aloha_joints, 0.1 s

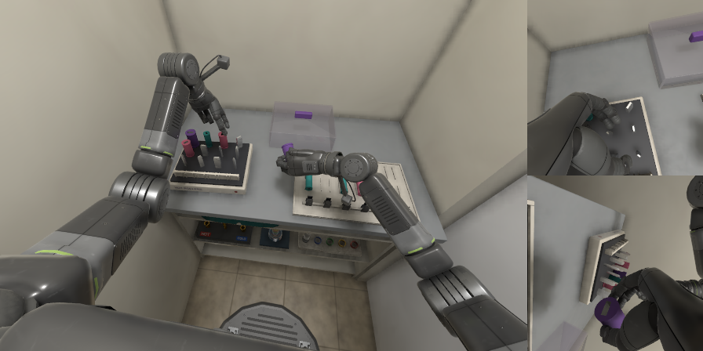R joints 34 21 -38 91 69 -48 -111, 548 2 137, 81 34 -47, -42 90 -8, 32, tips 15 23 124, 24 70 125, 6 70 125, -10 43 56, -22 41 51. L joints 52 15 -10 72 27 -101 36, 593 224 192, -24 -42 -88, -88 -29 38, 46, tips 15 -16 124, 24 -77 125, 7 -78 125, -10 -41 65, -21 -39 59. Torso joints 397. Base. Head 9 51. Camera 68 13 643, 62 10 -78, 16 -99 0
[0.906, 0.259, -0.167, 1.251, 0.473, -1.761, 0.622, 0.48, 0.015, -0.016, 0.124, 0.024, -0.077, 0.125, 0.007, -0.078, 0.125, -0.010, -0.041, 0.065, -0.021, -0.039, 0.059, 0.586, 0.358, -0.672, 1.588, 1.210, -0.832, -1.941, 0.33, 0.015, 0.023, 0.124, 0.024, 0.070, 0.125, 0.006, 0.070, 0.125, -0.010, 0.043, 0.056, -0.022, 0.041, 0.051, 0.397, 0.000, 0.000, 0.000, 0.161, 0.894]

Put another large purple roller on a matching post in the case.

[0.961, 0.211, -0.145, 1.154, 0.580, -1.770, 0.541, 0.48, 0.015, -0.016, 0.124, 0.023, -0.078, 0.125, 0.007, -0.078, 0.125, -0.010, -0.040, 0.066, -0.021, -0.039, 0.058, 0.610, 0.318, -0.697, 1.557, 1.272, -0.802, -2.110, 0.18, 0.017, 0.048, 0.117, 0.023, 0.057, 0.122, 0.006, 0.058, 0.121, -0.010, 0.044, 0.055, -0.021, 0.041, 0.051, 0.397, 0.000, 0.000, 0.000, 0.158, 0.894]
